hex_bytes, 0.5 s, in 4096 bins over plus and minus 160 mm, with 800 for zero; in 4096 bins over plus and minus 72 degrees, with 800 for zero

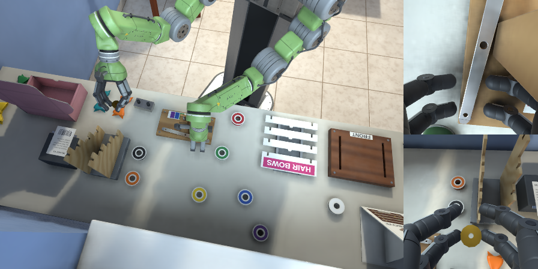R -285 775 403, -7 78 -62, -99 0 11, 21, tips 18 -19 147, 18 18 146, -18 19 147, -18 -19 147. L -3 1001 366, 0 100 0, 9 0 100, 31, tips 18 23 130, 18 -24 131, -18 -24 131, -18 23 130. Base. Camera 1013, 1 93 36, 100 -1 0

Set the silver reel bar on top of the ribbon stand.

800800800800800800D508008008008008008008008008008008008008027FD80C800800800DCF8007B07FD8008707FF8008748008007A2801800800800
